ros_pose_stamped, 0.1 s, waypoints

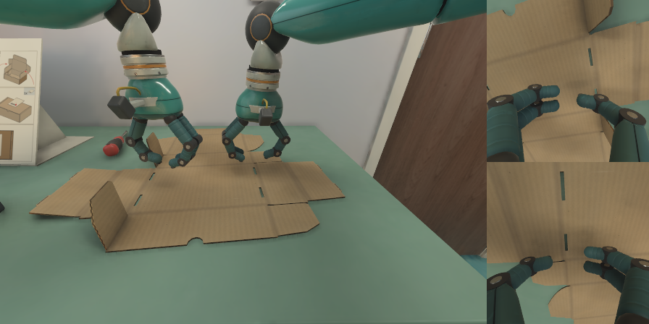R 569 -79 28, 7 6 -100, 1 100 6, 42, tips 0 -29 129, 12 30 132, -12 29 132. L 521 90 50, -3 -3 -100, 31 95 -4, 22, tips 0 21 129, 12 -19 130, -12 -19 130. Base. Head -7 28. Camera 194 -11 220, 88 -10 -47, -12 -99 0
right_pose: {position: {x: 0.5691, y: -0.0789, z: 0.0284}, orientation: {x: 0.004, y: 0.999, z: 0.031, w: 0.033}}
right_gripper: {position: 0.0416}
right_thumb: {thumb_x: 0.0000, thumb_y: -0.0292, thumb_z: 0.1292}
right_index: {index_x: 0.0115, index_y: 0.0297, index_z: 0.1318}
right_middle: {middle_x: -0.0115, middle_y: 0.0293, middle_z: 0.1316}
left_pose: {position: {x: 0.5208, y: 0.0897, z: 0.0497}, orientation: {x: -0.155, y: -0.988, z: 0.017, w: 0.012}}
left_gripper: {position: 0.0222}
left_thumb: {thumb_x: 0.0000, thumb_y: 0.0205, thumb_z: 0.1287}
left_index: {index_x: 0.0115, index_y: -0.0188, index_z: 0.1299}
left_middle: {middle_x: -0.0115, middle_y: -0.0188, middle_z: 0.1299}
base: {forward: 0.0000, left: 0.0000, turn_left: 0.000}
head: {pan: -0.118, tilt: 0.488}

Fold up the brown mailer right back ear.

right_pose: {position: {x: 0.6030, y: -0.1286, z: 0.0253}, orientation: {x: 0.005, y: 0.998, z: 0.045, w: 0.044}}
right_gripper: {position: 0.0404}
right_thumb: {thumb_x: 0.0000, thumb_y: -0.0295, thumb_z: 0.1295}
right_index: {index_x: 0.0115, index_y: 0.0287, index_z: 0.1314}
right_middle: {middle_x: -0.0115, middle_y: 0.0284, middle_z: 0.1314}
left_pose: {position: {x: 0.5194, y: 0.0646, z: 0.0108}, orientation: {x: -0.181, y: -0.983, z: 0.007, w: 0.011}}
left_gripper: {position: 0.0242}
left_thumb: {thumb_x: 0.0000, thumb_y: 0.0214, thumb_z: 0.1297}
left_index: {index_x: 0.0115, index_y: -0.0202, index_z: 0.1310}
left_middle: {middle_x: -0.0115, middle_y: -0.0202, middle_z: 0.1310}
base: {forward: -0.0001, left: 0.0002, turn_left: 0.000}
head: {pan: -0.113, tilt: 0.487}
